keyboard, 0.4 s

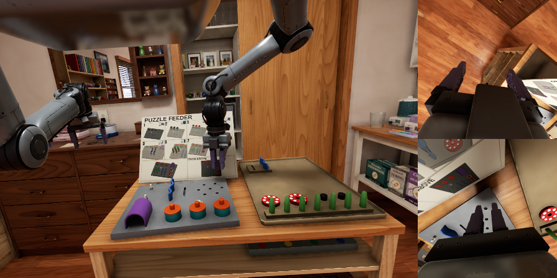R 16 275 723, 0 100 0, 94 0 -33, 22. L -498 167 803, -11 96 28, 93 -1 38, 94. Base. Camera 361, -2 23 97, 100 8 0

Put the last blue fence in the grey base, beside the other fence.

R> d86 w37 e1
